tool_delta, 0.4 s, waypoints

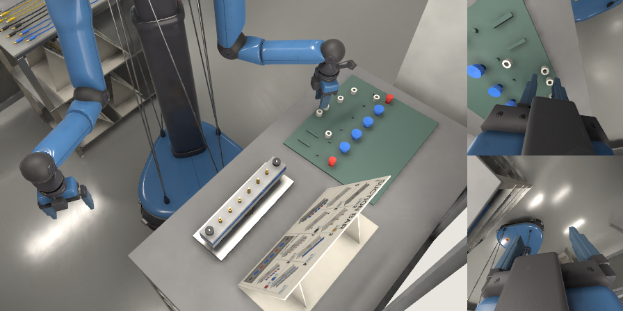R -500 1063 516, 0 100 0, -96 0 -27, 94. L 257 1122 937, -1 100 0, -22 0 98, 32. Base. Camera 1207, -3 84 54, 100 4 0

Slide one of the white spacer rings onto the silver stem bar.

R500500500 L498501560500499500500 B500500500
